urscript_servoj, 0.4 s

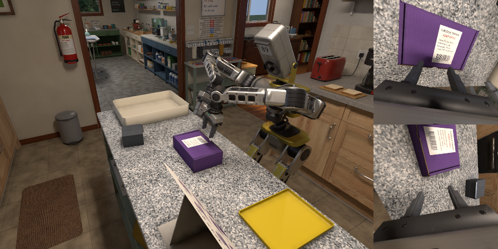R joints 132 49 -122 128 -101 60 -10, 445 -157 983, 55 12 -82, 83 -2 56, 60. L joints 117 18 -111 79 -58 70 52, 508 24 986, 7 -24 -97, -2 -97 24, 60. Torso joints 331. Base. Camera 1037 826 1529, -41 -78 -47, -89 46 -1
servoj([2.3122, 0.8623, -2.1308, 2.2413, -1.7562, 1.0422, -0.1705]) # right
rq_move(116) # right
servoj([2.0344, 0.3176, -1.9348, 1.3702, -1.0055, 1.2302, 0.9144]) # left
rq_move(116) # left
set_torso([0.331])
set_base([0.000, 0.000, 0.0000])

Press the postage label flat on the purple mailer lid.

servoj([2.3130, 0.8648, -2.1297, 2.2424, -1.7555, 1.0406, -0.1704]) # right
servoj([2.1064, 0.5392, -1.9432, 1.4992, -1.0014, 1.3026, 0.8350]) # left
